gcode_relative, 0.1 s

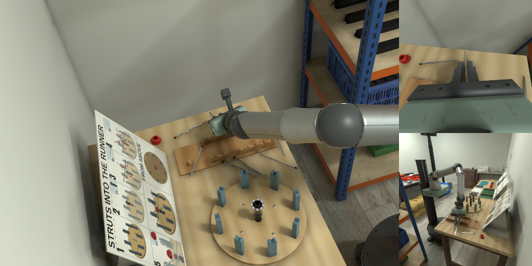R 574 -441 42, 15 -75 -65, -98 -20 0, 12. Base. Camera 782 581 1313, -8 -61 -79, -96 27 -11

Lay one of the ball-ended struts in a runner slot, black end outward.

G91 G1 X1.3 Y-5.3 Z-6.1
